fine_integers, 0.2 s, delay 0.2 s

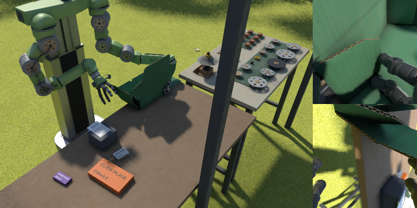R 352 -22 840, 79 -8 -61, 60 -6 80, 123, tips 18 -69 147, 18 70 147, -18 69 146, -18 -69 146. L 522 276 810, 35 -85 -39, -93 -34 -10, 37, tips 19 27 146, 18 -26 147, -18 -25 147, -18 18 143. Base. Camera 1527 -986 2002, -49 60 -63, 77 64 1
35175,-2175,83986,17351,15774,7787,12259,1812,-6900,14676,1842,6958,14683,-1842,6943,14632,-1842,-6922,14648,52160,27619,80974,17925,-13397,12720,3667,1851,2658,14619,1842,-2609,14662,-1842,-2510,14703,-1842,1763,14298,0,0,0

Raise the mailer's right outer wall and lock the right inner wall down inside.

35446,1502,86759,19615,14098,6593,12388,1813,-6889,14680,1842,7142,14593,-1842,6937,14639,-1842,-6914,14655,52049,27306,80043,17886,-13395,12696,3405,1851,2639,14617,1842,-2375,14612,-1842,-2296,14659,-1842,2343,14626,5,5,2
